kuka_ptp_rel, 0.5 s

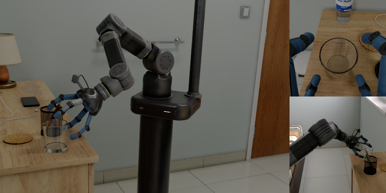R joints 33 58 58 89 65 -68 62, 718 -80 95, 62 -56 -55, -76 -27 -59, 114, tips 0 -65 147, 65 1 147, 1 65 147, -64 -1 147. Camera 1701 585 488, -90 -35 -25, -37 93 4

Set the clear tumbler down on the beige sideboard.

PTP_REL {A1 1.80, A2 -8.04, A3 6.69, A4 8.78, A5 6.42, A6 -5.98, A7 1.92}
GRIP(118.6)
SET_index({index_x -5.2, index_y 0.4, index_z 1.3})
